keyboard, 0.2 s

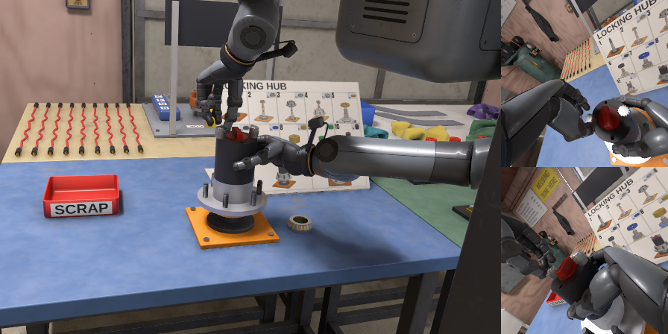R -1 341 931, -95 26 -15, -15 0 99, 82, tips 17 -3 124, 28 95 124, 6 96 124, -17 94 121. L -38 262 919, 0 100 0, 63 0 -78, 25, tips 17 -26 124, 25 -67 125, 6 -68 124, -13 -40 67. Base. Camera 505, 3 36 93, 100 -8 0

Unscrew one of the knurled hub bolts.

R> x7 thumb 0 10 1 index 1 0 1 middle 0 1 0 ring 0 -3 0 L> d1 f7 x1
